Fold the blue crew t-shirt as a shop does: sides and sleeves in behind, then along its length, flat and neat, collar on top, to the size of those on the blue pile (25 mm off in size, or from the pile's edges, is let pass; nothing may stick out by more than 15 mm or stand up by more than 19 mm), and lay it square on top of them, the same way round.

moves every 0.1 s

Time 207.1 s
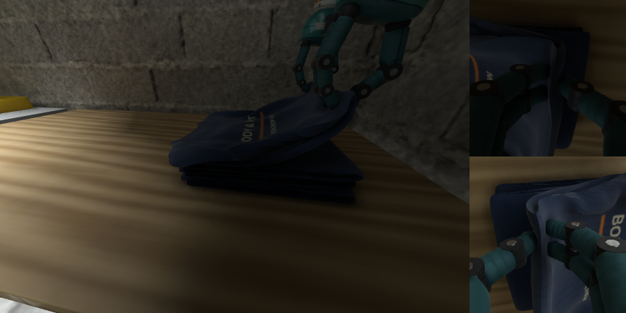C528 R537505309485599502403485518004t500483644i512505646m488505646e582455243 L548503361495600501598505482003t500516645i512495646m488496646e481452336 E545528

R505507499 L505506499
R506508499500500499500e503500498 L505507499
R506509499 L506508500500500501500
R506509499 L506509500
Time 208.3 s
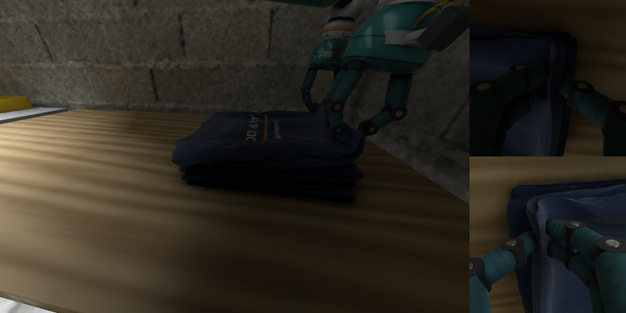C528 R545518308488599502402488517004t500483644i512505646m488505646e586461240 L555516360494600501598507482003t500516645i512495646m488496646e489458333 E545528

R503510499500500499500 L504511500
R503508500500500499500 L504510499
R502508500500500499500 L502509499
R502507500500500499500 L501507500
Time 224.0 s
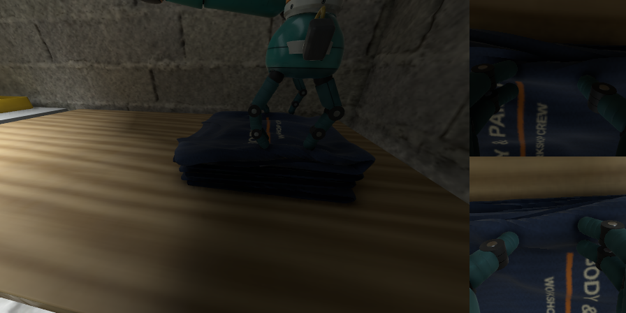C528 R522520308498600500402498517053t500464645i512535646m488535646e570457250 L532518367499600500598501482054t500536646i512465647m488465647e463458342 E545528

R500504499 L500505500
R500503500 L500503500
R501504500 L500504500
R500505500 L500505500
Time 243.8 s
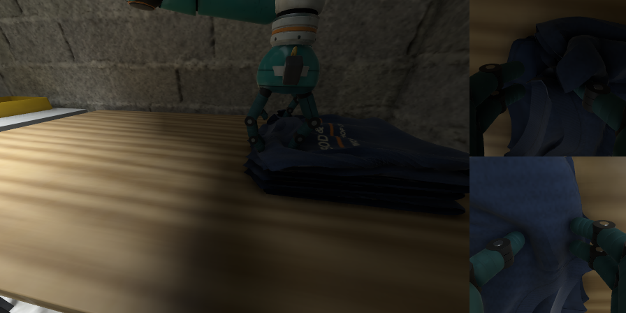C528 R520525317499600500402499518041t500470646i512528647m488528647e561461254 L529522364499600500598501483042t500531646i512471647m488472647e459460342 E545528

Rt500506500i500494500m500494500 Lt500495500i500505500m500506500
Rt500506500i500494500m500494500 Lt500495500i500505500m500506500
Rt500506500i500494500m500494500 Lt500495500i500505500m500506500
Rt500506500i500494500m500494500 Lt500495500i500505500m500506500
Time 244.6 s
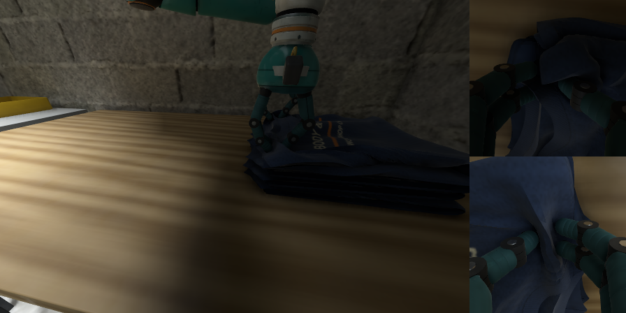C528 R520525317499600500402499518013t500483646i512514646m488514646e561461254 L529522364499600500598501482016t500518645i512483647m488486647e459460342 E545528

Rt500506500i500495500m500495500 Lt500495500i500505500m500506500
Rt500506500i500495500m500495500 Lt500495500i500505500m500506500
Rt500507499i500494500m500494500 Lt500495500i500506500m500506500
Rt500507499m500494500 Lt500495500i500506500m500506500
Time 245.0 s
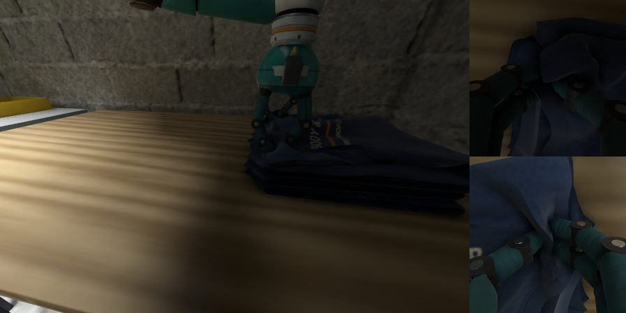C528 R520525317499600500402499518004t500488647i512509647m488509647e561461254 L529522364499600500598501482005t500512646i512489647m488493647e459460342 E545528

Rt500507499i500494500m500494500 Lt500495500i500506500m500506500
Rt500503499i500493499m500493499 Lt500495500i500506500m500506500
Ri500492499m500492499 Lt500495500i500507499m500505499
R500501500t500506498i500496498m500496498 Lt500494499i500507499
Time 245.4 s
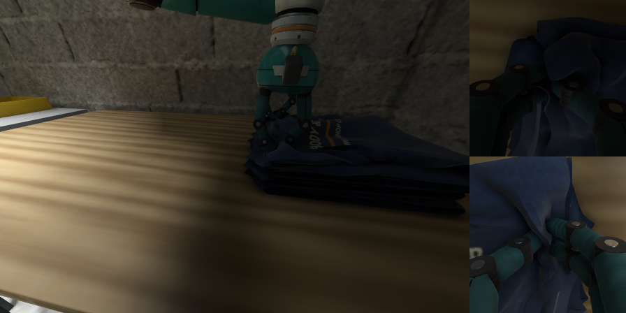C528 R520525317499600500402499518002t500487647i512506648m488506648e561461254 L529522364499600500598501483000t500509647i512494647m488496648e459460342 E545528

Rt500515493i500491495m500490495 Lt500495499i500507499
Rt500525488i500484492m500483491 Lt500489495i500508496m500511495
Rt500529483i500480489m500478488 Lt500480489i500515492m500518491
Lt500473484i500520488m500523487
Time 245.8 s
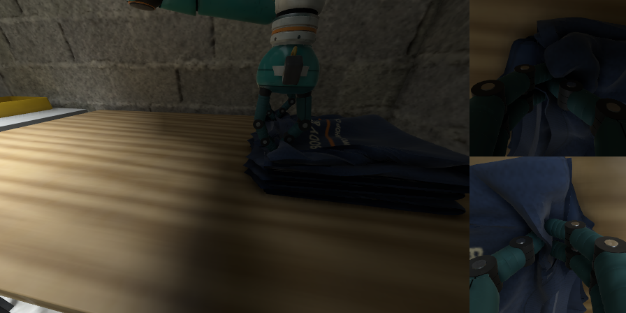C528 R520525317499600500402499518000t500490647i512505647m488506648e561461254 L529522364499600500598501483000t500507646i512499646m488496648e459460342 E545528

Rt500528484 L498501500t500475485
R499501500 L497501500i500512493
L497501500i500511494
L497500500
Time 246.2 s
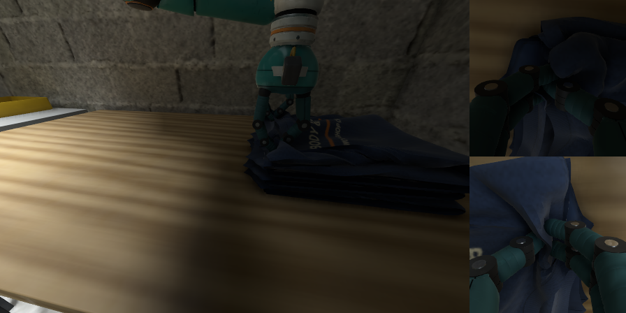C528 R520525317499600500402499518000t500490647i512505647m488506648e561461254 L528522364499600500598501483000t500504644i512504643m488496648e458460342 E545528

R499500501 L497500500
R498500501 L497500500
R498501500 L496501500
R499501500m500479489 L496501500
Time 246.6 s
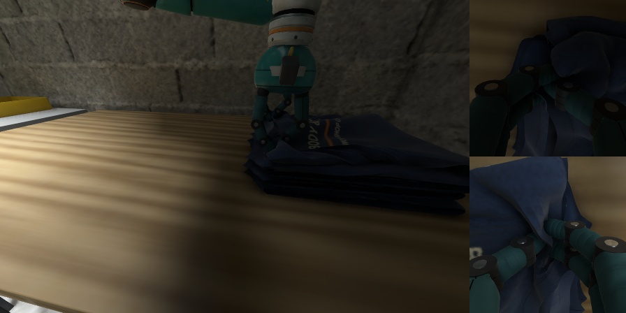C528 R519525317499600500402499517000t500491646i512505646m488505647e561461254 L526523364499600500598501483000t500504644i512504643m488496648e457460342 E545528

R499501500 L497501500
L497500500
R499501500 L496500500
R498500500 L496501500
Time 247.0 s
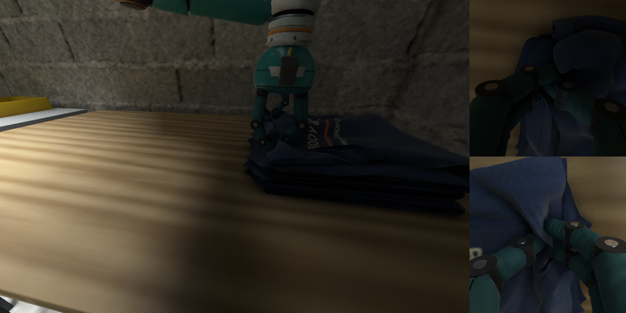C528 R519525317499600500402499518000t500491646i512505646m488505647e560461254 L525523364499600500598501483000t500504644i512504643m488496648e455460342 E545528

R498501501 L497501500
R498501501 L497501500
L497501500
L497500500
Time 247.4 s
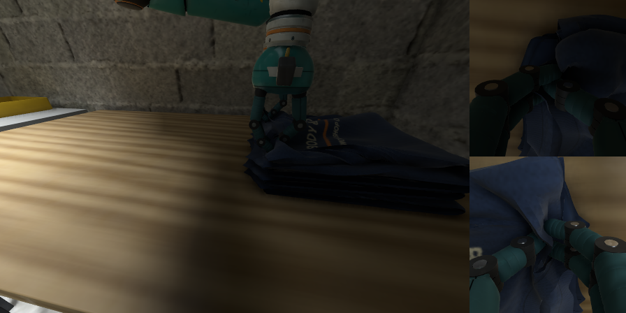C528 R519526317499600500402499518000t500491646i512505646m488505647e560461255 L524523364499600500598501482000t500504644i512504643m488496648e454460342 E545528

R499500500 L498500500
hold
hold
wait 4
R499499500 L499498500
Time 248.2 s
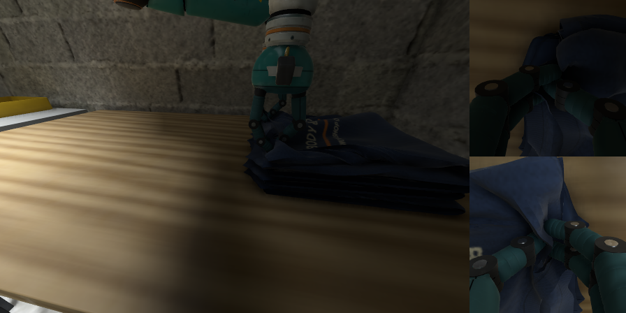C528 R518525317499600500402499518000t500491646i512505646m488505647e560461255 L523523364499600500598501483000t500504644i512504643m488496648e453460343 E545528

R499497500 L499496500
R499494500500500501500 L499494500
R500491500 L500492500
R500489500500500501500e501491500 L499489500
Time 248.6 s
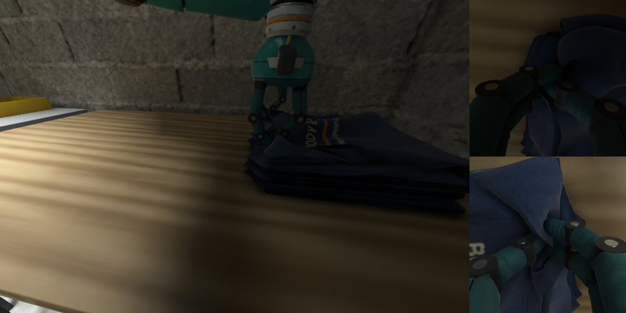C528 R518522317498600500402498517000t500491646i512505646m488505647e560460254 L523520364499600500598501483000t500504644i512504643m488496648e453459342 E545528

R499487500500500501500 L499487500e497491499
R499485501500500501500 L499485500
R499484501500500502500 L499484501
R499485500 L498485501
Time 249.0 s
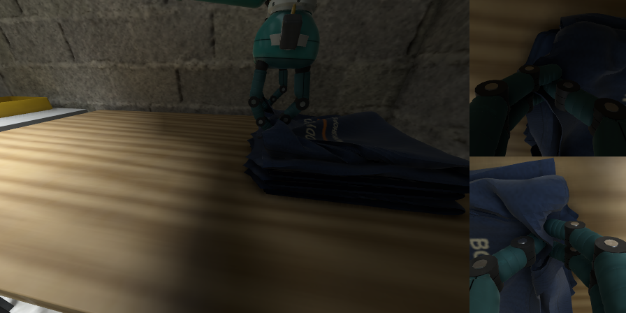C528 R518516317496600501402496518000t500491646i512505646m488505647e560456254 L522514364499600500598501482000t500504644i512504643m488496648e452455342 E545528

R499485500500500501500 L498485500500500499500
R498485500500500501500 L499485500
R498485500500500501500 L499486500
R499488500500500501500 L499488500
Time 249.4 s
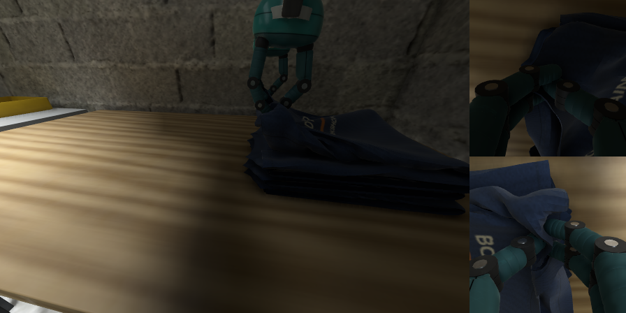C528 R517509317494600501402494517000t500491646i512505646m488505647e560453254 L522507364500600501598500482000t500504644i512504643m488496648e451453342 E545528

R500490500 L499490500
R500493501500500501500 L499493501
R500495501 L500496501t500479487
L500498500
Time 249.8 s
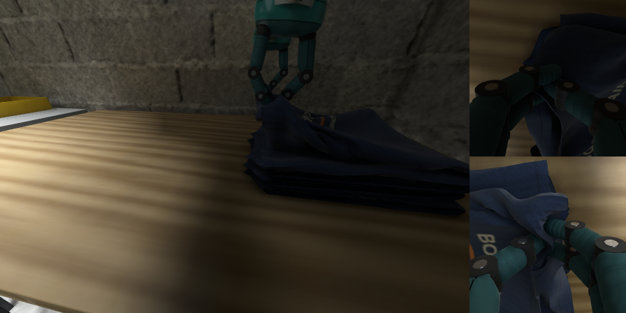C528 R517507317493600501402493517000t500491646i512505646m488505647e560452254 L522505365500600500598500482000t500504644i512504643m488496648e451451342 E545528

hold
hold
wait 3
R499498500 L499498500
R498497500501500501500 L497495500
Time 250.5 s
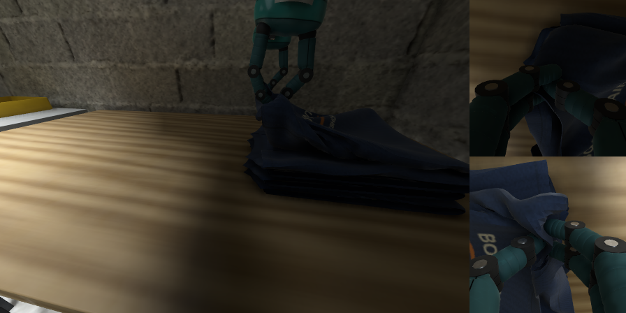C528 R516506317493600501402493517000t500491646i512505646m488505647e560452254 L521504364500600501598500482000t500504644i512504643m488496648e451451342 E545528

R498494500 L494491500
R498492500500500502500 L491489500
R497490500500500502500 L489486501499500500500
R497489500500500502500 L488484501
